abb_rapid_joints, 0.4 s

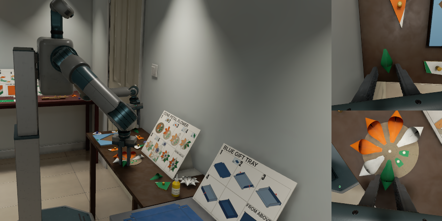R joints 44 55 -91 124 -138 67 25, 381 -248 19, 8 10 -99, 79 -62 0, 35. L joints 33 31 -33 85 39 -95 126, 638 322 59, 9 2 -100, -98 -19 -9, 47. Torso joints 833. Camera -122 -1799 758, 42 87 -25, 91 -41 7
T_ROB_R: MoveAbsJ [44.0,55.5,-91.4,123.9,-138.2,67.1,24.6], vmax, fine, tool0;
T_ROB_R: g_MoveTo 34.8;
T_ROB_L: MoveAbsJ [33.0,30.8,-32.9,85.4,38.6,-95.1,126.2], vmax, fine, tool0;
T_ROB_L: g_MoveTo 46.8;
Set_torso [832.5];

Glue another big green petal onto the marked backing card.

T_ROB_R: MoveAbsJ [44.3,55.7,-91.4,124.2,-137.8,67.3,24.0], vmax, fine, tool0;
T_ROB_R: g_MoveTo 49.8;
